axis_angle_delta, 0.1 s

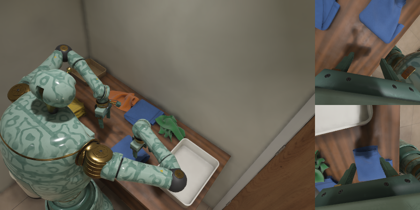R 337 -240 142, 1 -1 -100, -100 0 -1, 70. L 342 30 160, -10 -14 -98, -92 -36 15, 77. Base. Camera -179 -615 1249, 57 34 -75, 61 -78 10

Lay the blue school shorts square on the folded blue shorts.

right position: 0.0 0.0 0.0; rotation: -0.11 0.02 0.99 0.1
left position: -0.1 -0.8 -0.8; rotation: -0.31 0.28 0.91 7.7; gripper: 7.4
base: 0.0 0.0 0.0
